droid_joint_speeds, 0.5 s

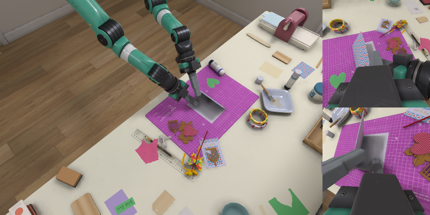R joints -8 41 36 29 -41 -4, 574 -44 24, 55 39 -73, 6 -90 -44, 0. L joints -23 37 60 0 -50 10, 572 -42 101, 67 -28 -69, -28 -95 12, 0. Torso joints 333. Base. Camera 850 -572 869, -37 41 -83, 74 67 0

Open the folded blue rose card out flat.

[0.00, 0.00, -0.03, 0.02, 0.02, -0.02, 1.00, 0.14, -0.09, 0.18, 0.12, -0.10, -0.16, 1.00, 0.000, 0.000, 0.000, 0.000]
